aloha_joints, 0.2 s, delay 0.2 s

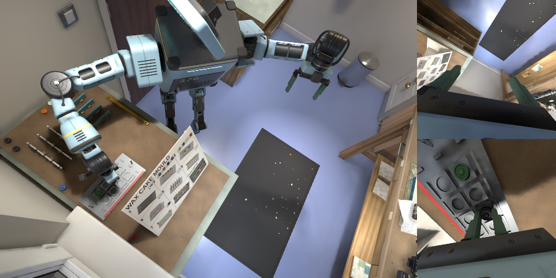R joints -42 103 40 99 93 -67 -93, 420 -504 890, 0 1 -100, -93 -38 -1, 24. L joints 125 62 -53 109 -72 115 -156, 402 325 1279, 29 -17 -94, 51 86 0, 110. Torso joints 456. Base. Camera 746 -341 1974, -32 28 -90, 32 93 18
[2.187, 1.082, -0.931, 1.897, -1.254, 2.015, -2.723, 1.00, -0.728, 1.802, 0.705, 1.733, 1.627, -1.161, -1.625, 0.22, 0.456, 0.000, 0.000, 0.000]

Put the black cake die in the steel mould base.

[2.187, 1.082, -0.931, 1.897, -1.254, 2.015, -2.724, 1.00, -0.746, 1.811, 0.697, 1.727, 1.627, -1.135, -1.624, 0.13, 0.456, 0.000, 0.000, 0.000]
